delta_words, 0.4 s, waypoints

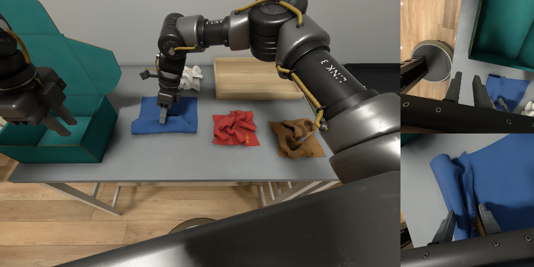R -136 476 412, -26 93 -25, 1 26 96, 45. L -312 310 237, 0 100 0, 1 0 100, 22. Base. Head -14 55. Camera 513, 0 82 57, 100 0 0

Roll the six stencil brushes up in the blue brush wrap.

R up 2 away 13 tipaway 1
